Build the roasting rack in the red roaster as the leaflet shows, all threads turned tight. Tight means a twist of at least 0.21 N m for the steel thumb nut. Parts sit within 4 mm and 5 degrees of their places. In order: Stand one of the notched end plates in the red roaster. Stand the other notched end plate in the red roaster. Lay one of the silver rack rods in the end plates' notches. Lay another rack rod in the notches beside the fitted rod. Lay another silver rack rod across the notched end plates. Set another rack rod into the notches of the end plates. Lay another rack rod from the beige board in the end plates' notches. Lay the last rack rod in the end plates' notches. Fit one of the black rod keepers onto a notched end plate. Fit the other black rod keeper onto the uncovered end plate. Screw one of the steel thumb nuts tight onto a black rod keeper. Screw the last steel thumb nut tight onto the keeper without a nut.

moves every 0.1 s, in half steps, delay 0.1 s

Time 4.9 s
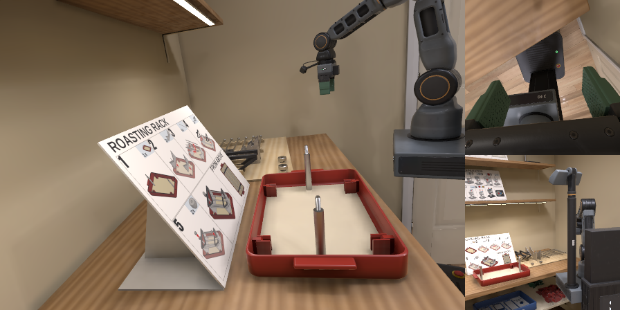C517 R597536541501600500547500588094e655458485

hold
B500500502
B499500507
B498500516
B498500525
B497500532
B496500539
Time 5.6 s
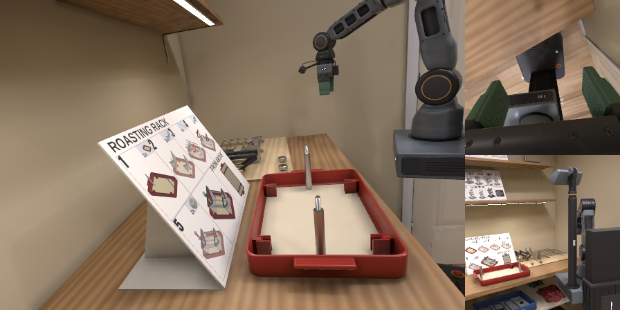C517 R595536538500600500544500590094e654458484

R499500498 B495500546
B495500553
B494500559
B494500565
B493499570
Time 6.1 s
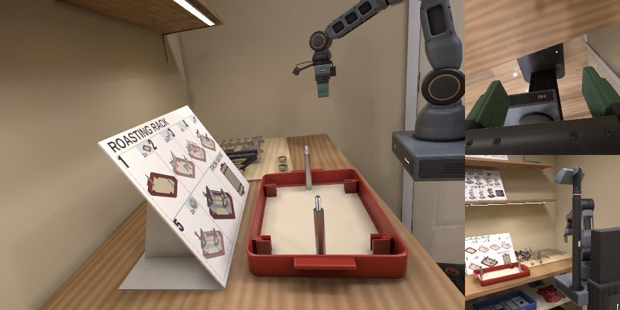C517 R586536522501600500528500596094e654458479

B493499574
B492499578
B492499581
R499500498 B491499584
B491499586
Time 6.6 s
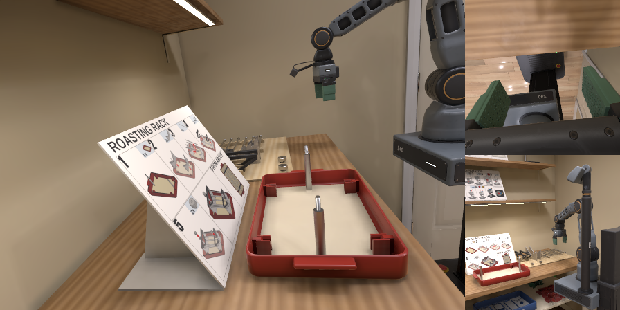C517 R579536494501600500501500600094e656458471

B491499588
B492499588
B492499588
B491499586
B491499584
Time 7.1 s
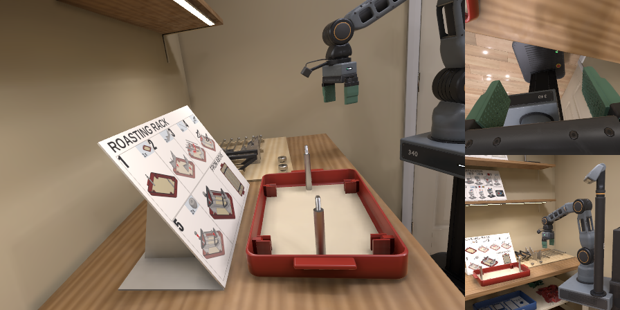C517 R581536460500600500470500595094e661458463

B492499582
B493499579
B493499575
B493499570
B493499565
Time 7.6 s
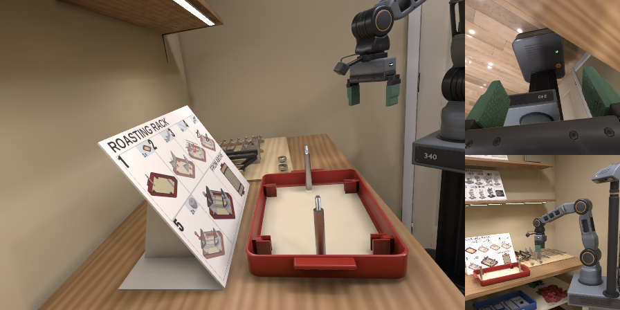C517 R591536431500600500444500583094e667458457

B494499560
R499500503 B495499553
B496499547
B496499540
B497499533
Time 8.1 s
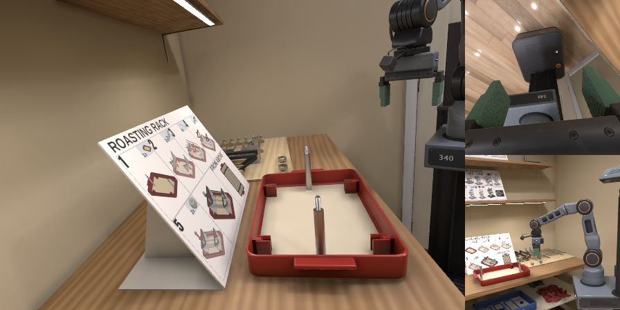C517 R604536413500600501428500569094e673458454

B498499524
B498500517
R498500501 B499500509
B501500501
B503500491
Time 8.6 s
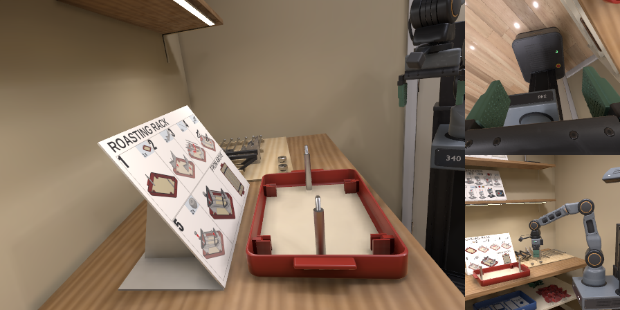C517 R610536407500600500422500563094e675458454

B506499482
B509499471
R498500501 B513499462
B516499454
B518499447
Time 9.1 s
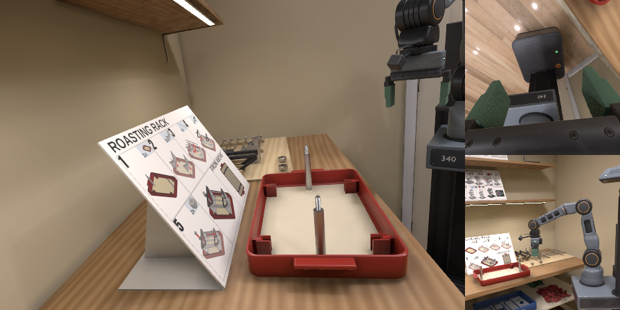C517 R602536411500600500428500569094e671458452

B520499440
B522498433
R498500501 B524498427
B526498423
B527498421
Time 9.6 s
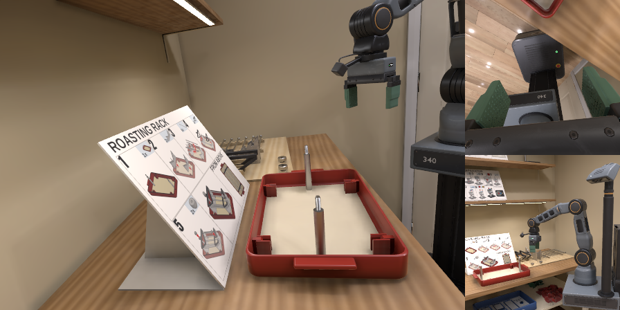C517 R583536427500600500446500584094e660458451

B527498418
R501500502 B527497417
B527497417
B527498419
B526498423
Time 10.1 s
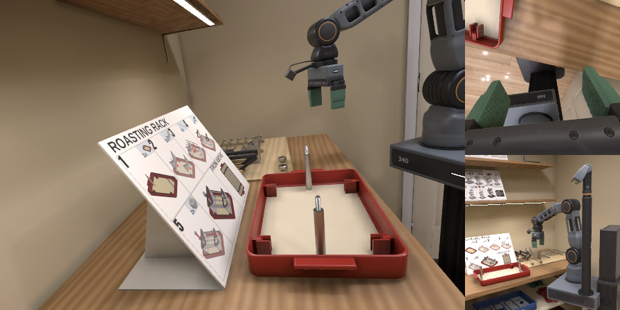C517 R564536453500600500473500596094e644458453

B525498426
B523498429
B521498436
B518498443
R500500500 B515498451
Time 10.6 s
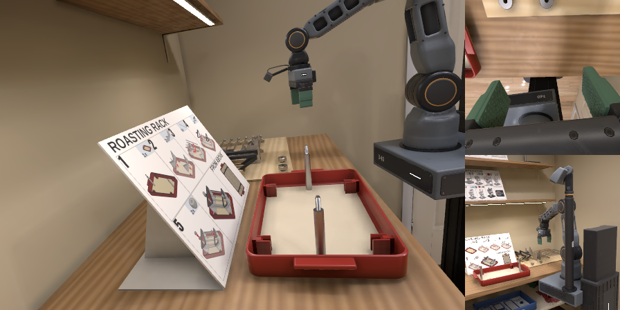C517 R554536480501600500499500600094e631458458

B513499460
B510499469
R499500498 B507499478
B503499487
hold
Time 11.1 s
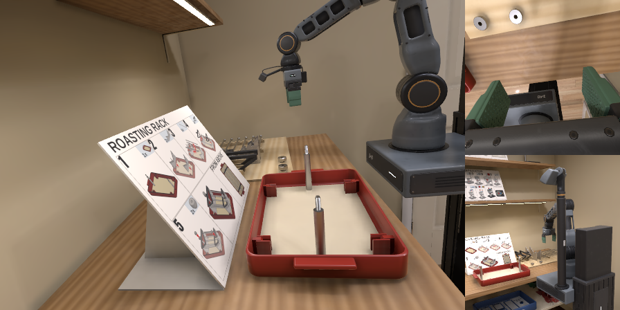C517 R551536494501600500513500599094e625458462

hold
R484504498501500502460 B500500500
R464512497500500504460
R438520495500500506460
R420526494502500510500
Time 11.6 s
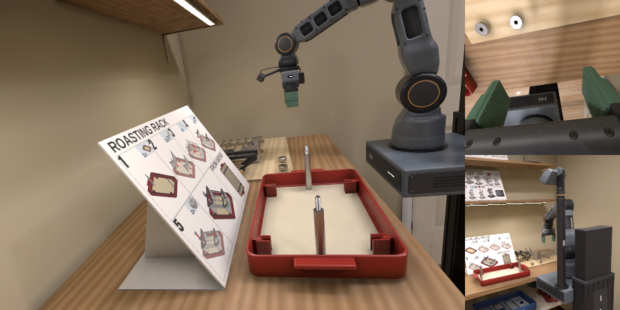C517 R548537494499600500513500599094e623459463

R406534491503500512500
R399538492501500513460
R395540491501500513460
R397544492501500513460
R399548492501500513461
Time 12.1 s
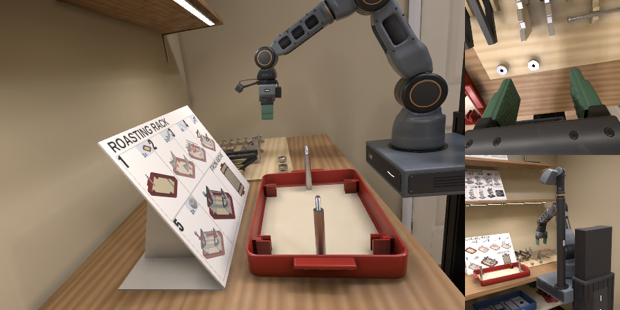C517 R524546492491600501513500599061e605465467

R404552492501500513500
R415558494501500513500
R430560494502500510500
R455550497
R476538499500500504500
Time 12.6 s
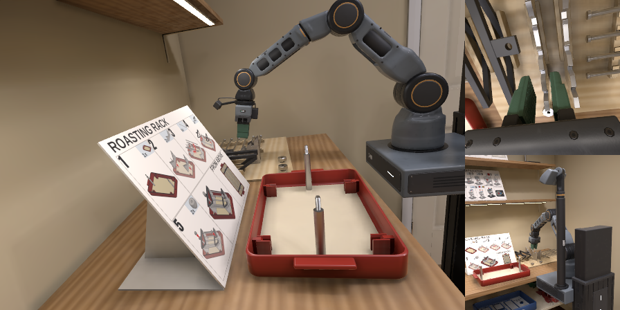C517 R502560490482598502513500599022e586477470

R491520499
R498506501501500502500
hold
hold
R501514502500498500500
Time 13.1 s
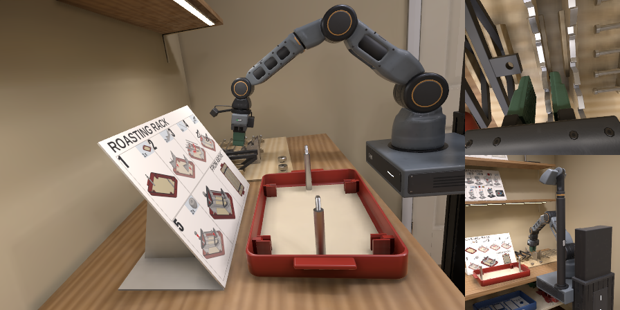C517 R498565490480598503513500599022e583480470

R499530503
R499544503
R501546502
R503542501
R500532500
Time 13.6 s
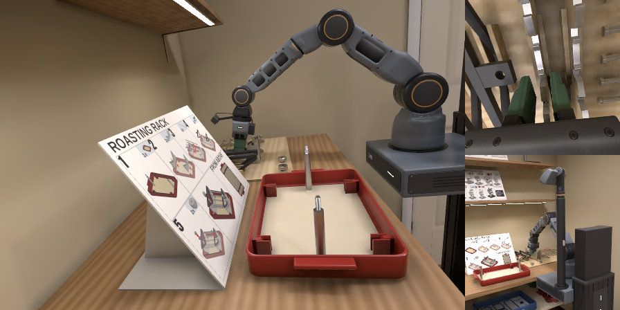C517 R498573491480598502512500599022e581483471

R498518501
hold
R500500500
hold
R500500500500500500478
hold
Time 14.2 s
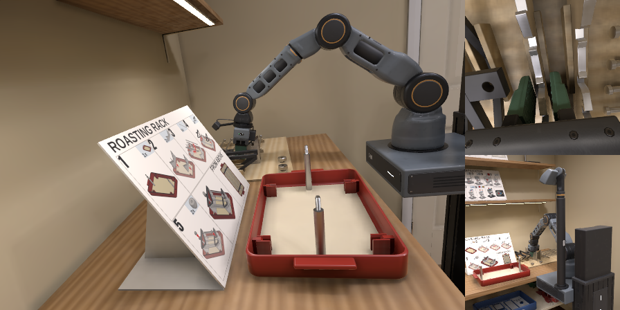C517 R498578491480598502512500599022e579485471

hold
hold
hold
hold
R500496500
R500484500
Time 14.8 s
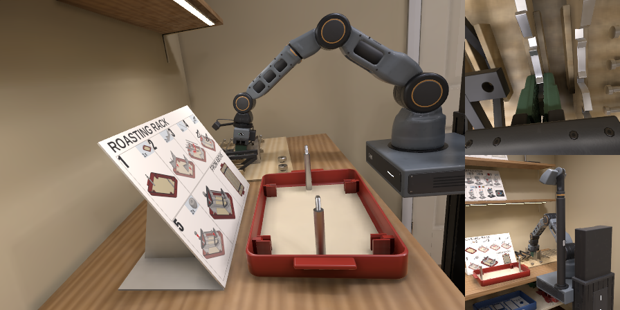C517 R498578491480598503513500599008e579485471

R500466500
R501446497
R502430495
R507414484
R514406471
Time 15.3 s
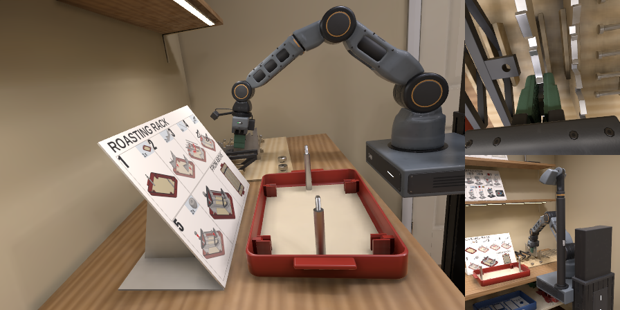C517 R499566490480598503513500599008e583481470

R523410452
R530420436
R536436420
R539448411500502500500
R541462405
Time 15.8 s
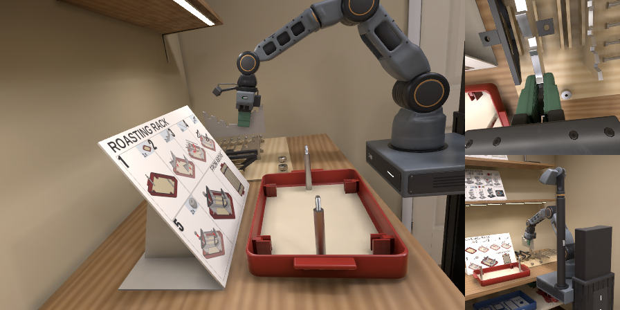C517 R506545474480598503513500599008e595470463

R540472403
R539480400
R538486398500502500500
R537494396
R537498396
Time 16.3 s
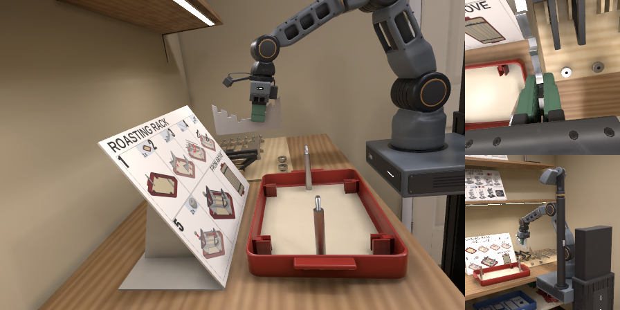C517 R516539449480598504515499599008e606464455

R536502397
R533504396
R531508396498502501500
R530512395
R528516395
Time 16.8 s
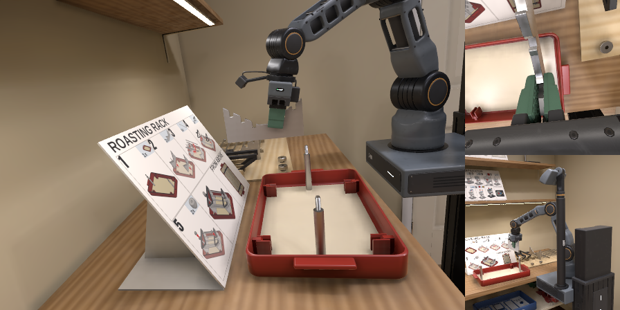C517 R524541421479598504516499599008e610463448

R527518396
R525520397500502500500
R524524395
R520526395
R518528397
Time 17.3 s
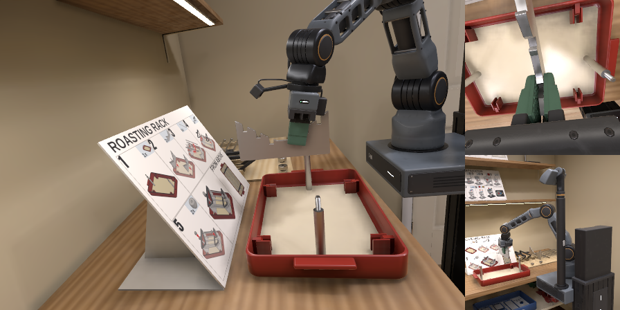C517 R531546394480598505517499599008e607466438

R518532397498500501500
R517536398
R515542401
R513546404500502500500
R510550414
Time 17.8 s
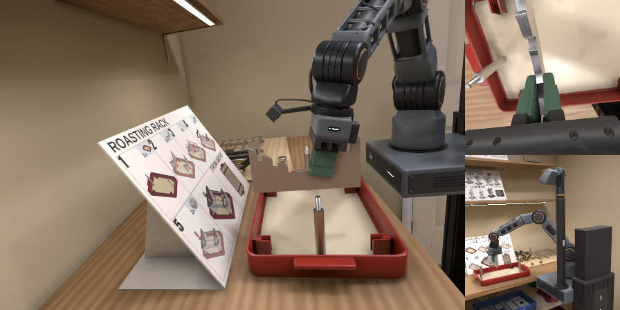C517 R535556368480598505517499598008e602475423

R508554425
R504548453498500501500
R502536478
R500518494
hold
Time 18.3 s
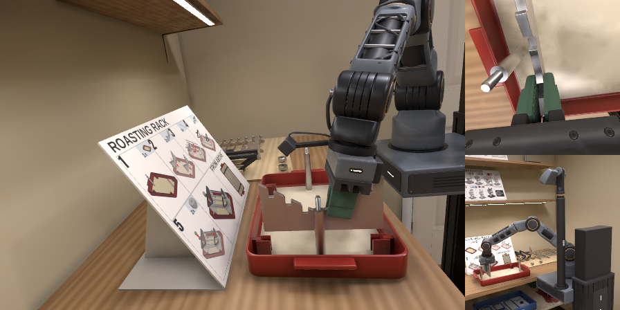C517 R537568354480598505518499598008e598486411

hold
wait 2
R495498498
R490498496499502503500
hold
hold
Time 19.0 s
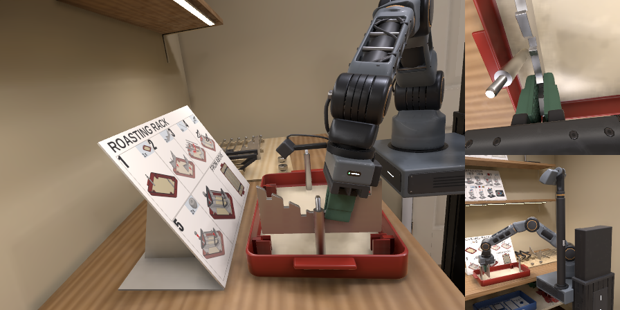C517 R535568353479598504519500598008e598487411

hold
R500508500
R500520500
R502528499
R502526499
R500526500
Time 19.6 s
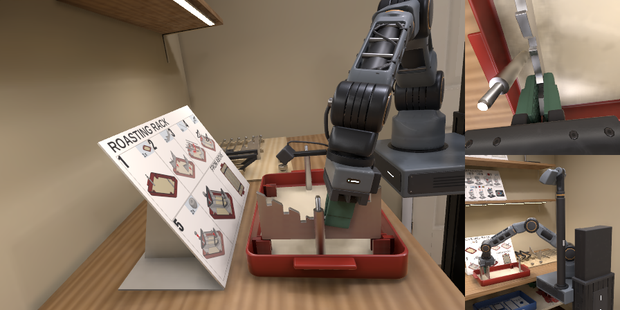C517 R535572353479598504519500598008e597488410

R500526500
R500522500
R500518500
R500510500
hold
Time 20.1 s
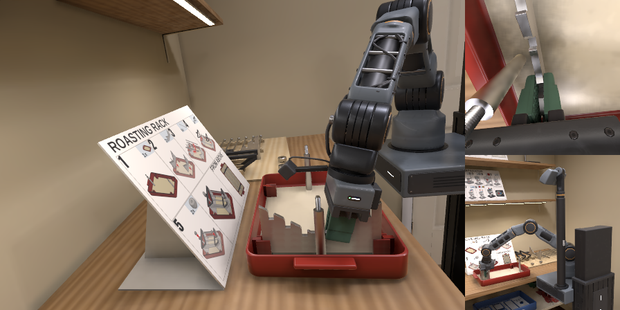C517 R535578353479598504519500598008e596491408

hold
R500502500500500500514
hold
hold
hold
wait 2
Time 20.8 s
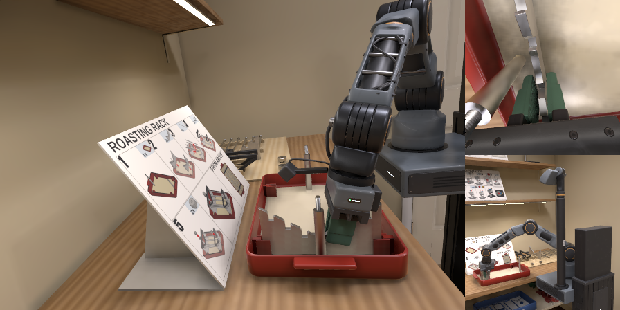C517 R535579353479598504519500598019e596491408

R500490500
R500472500
R500454500
R499442503
R494438522
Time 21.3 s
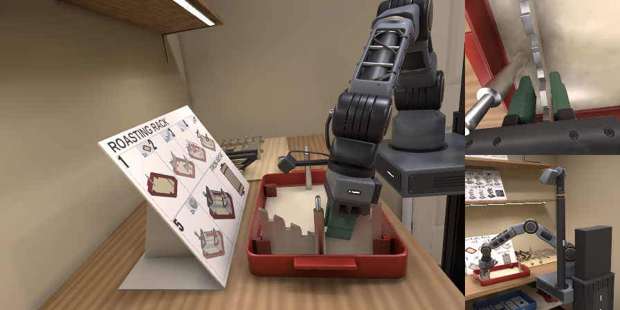C517 R535574353479598504519500598022e597489409

R486440555
R479452586502498499500
R475466603
R473476608
R472482611
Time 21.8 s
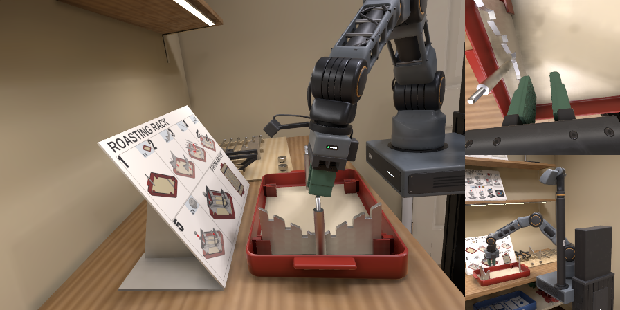C517 R532561368479598504518499598022e599478420

R472484611500498500500
R474488610
R474488610
R473490613
R473492613
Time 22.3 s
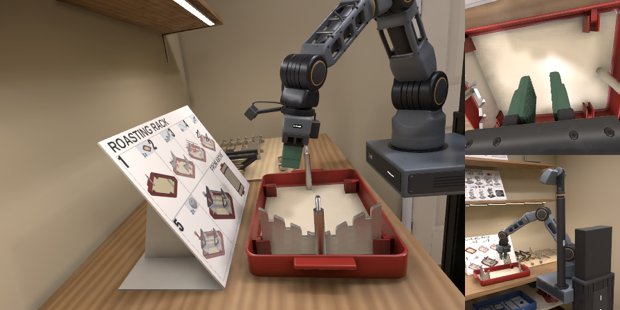C517 R525557397479598504517500599022e601470435

R472494611502498499500
R472494611
R472496611
R472496611
R472498611
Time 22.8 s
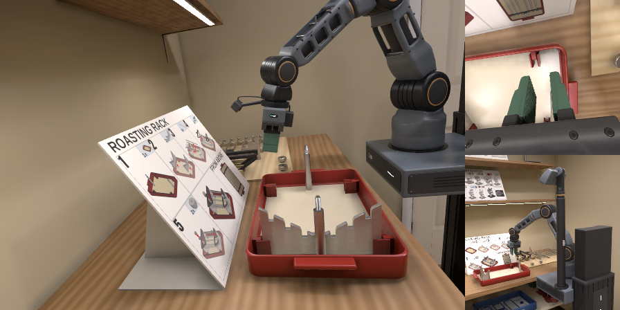C517 R518555427480598504516500599022e601467446

R472500611501498502500
R473500613
R473502613
R472504611502500499500
R472506611502498499500
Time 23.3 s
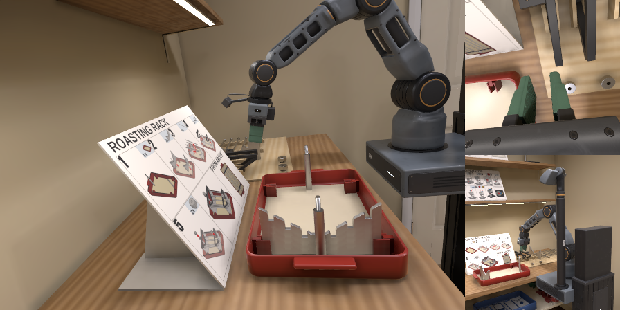C517 R511555456479598503515500599022e598468456

R472508611
R472510611
R471514609
R473522604
R476530599500498500500
